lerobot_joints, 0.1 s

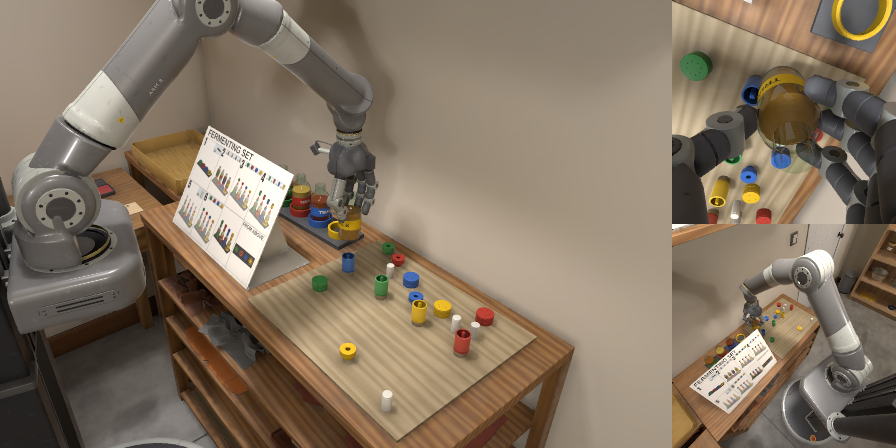R joints -5 39 8 91 -21 56 -31, 659 125 172, 3 2 -100, 85 53 4, 48, tips 0 -32 175, 30 24 176, 0 39 179, -30 23 176. Torso joints 810. Base. Camera 140 -897 796, 37 78 -50, 91 -42 1
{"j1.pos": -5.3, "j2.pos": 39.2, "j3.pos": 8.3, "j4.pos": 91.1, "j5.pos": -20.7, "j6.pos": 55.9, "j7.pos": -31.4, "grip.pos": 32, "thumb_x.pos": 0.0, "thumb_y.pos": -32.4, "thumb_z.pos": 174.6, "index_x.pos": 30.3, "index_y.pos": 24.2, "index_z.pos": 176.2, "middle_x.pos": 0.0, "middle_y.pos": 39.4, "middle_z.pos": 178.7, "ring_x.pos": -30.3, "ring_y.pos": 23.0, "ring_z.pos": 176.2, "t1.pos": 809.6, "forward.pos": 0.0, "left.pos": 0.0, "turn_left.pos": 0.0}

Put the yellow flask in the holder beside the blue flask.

{"j1.pos": -9.4, "j2.pos": 43.4, "j3.pos": 8.0, "j4.pos": 83.9, "j5.pos": -21.7, "j6.pos": 58.5, "j7.pos": -28.4, "grip.pos": 22, "thumb_x.pos": 0.0, "thumb_y.pos": -0.6, "thumb_z.pos": 162.7, "index_x.pos": 30.3, "index_y.pos": 12.5, "index_z.pos": 172.2, "middle_x.pos": 0.0, "middle_y.pos": 7.2, "middle_z.pos": 169.6, "ring_x.pos": -30.3, "ring_y.pos": 12.5, "ring_z.pos": 173.0, "t1.pos": 809.7, "forward.pos": 0.0, "left.pos": 0.0, "turn_left.pos": 0.0}
